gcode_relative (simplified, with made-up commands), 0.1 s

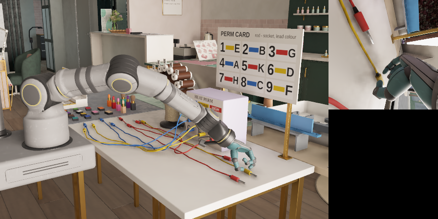R 601 -322 9, -1 -47 -88, 100 -8 3, 11, tips 15 23 90, 14 56 92, 6 36 63. Base. Camera -204 -1055 486, 53 81 -25, 83 -55 0

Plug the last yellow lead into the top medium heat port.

G91 G1 X0.0 Y0.0 Z0.0 A0.0 B0.0 C0.0 S4.3
M100 (thumb) 0.0 0.0 -1.0
